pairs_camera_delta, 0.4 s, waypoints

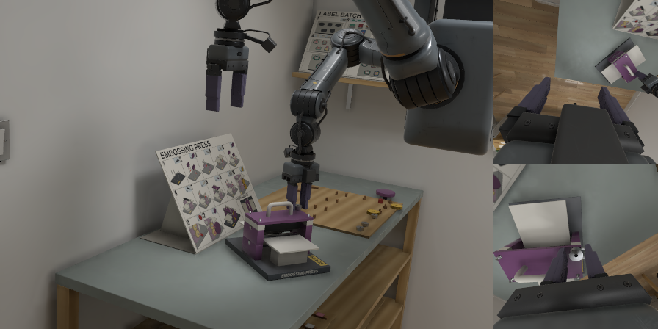R 143 114 1620, -8 97 24, 84 -6 54, 34. L -46 -132 1240, -8 97 23, 47 -17 87, 94. Base. Camera 1459, 8 -97 -23

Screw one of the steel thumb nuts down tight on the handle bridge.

R: position x=+0 y=+1 z=+0 rotation rx=+4.3 ry=-52.3 rz=-12.9 | L: position x=+0 y=+1 z=+0 | base forward=+0 left=+0 turn_left=+0.0
